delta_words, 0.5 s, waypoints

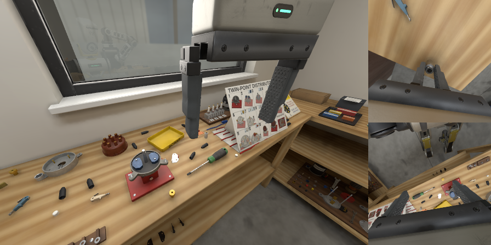R 67 82 146, 0 100 0, -95 0 -31, 110. L -513 377 60, 0 100 1, 74 1 -67, 23. Base. Head -18 31. Camera 413, 0 51 86, 100 0 0

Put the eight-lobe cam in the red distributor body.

R left 1 L right 28 up 27 away 17 tipaway 0 close 23 B500500500
